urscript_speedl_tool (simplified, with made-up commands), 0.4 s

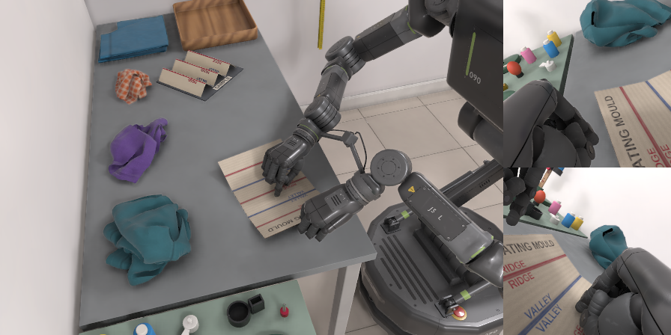R 16 764 664, -35 83 -43, -61 -55 -58, 0, tips 21 44 81, 17 48 125, 6 43 74, -10 40 66, -22 39 60. L 75 734 536, -29 95 13, 86 20 47, 0, tips 21 -44 80, 17 -48 124, 6 -44 74, -10 -40 66, -22 -38 59. Base. Camera 1505, -4 71 70, 100 6 0

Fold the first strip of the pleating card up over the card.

right: speedl(in_tool([-0.001, -0.027, 0.033, 0.00, 0.00, 0.00]), a=5)
right: rq_move(255)
right: set_thumb([0.000, 0.000, 0.000])
right: set_index([0.000, 0.000, 0.000])
right: set_middle([0.000, 0.000, 0.000])
right: set_ring([0.000, 0.000, 0.000])
right: set_little([0.000, 0.000, 0.000])
left: speedl(in_tool([0.002, 0.004, -0.004, 0.00, 0.00, 0.00]), a=5)
left: rq_move(255)
left: set_thumb([0.000, 0.000, 0.000])
left: set_index([0.000, 0.000, 0.000])
left: set_middle([0.000, 0.000, 0.000])
left: set_ring([0.000, 0.000, 0.000])
left: set_little([0.000, 0.000, 0.000])
set_base([0.000, 0.000, 0.000])
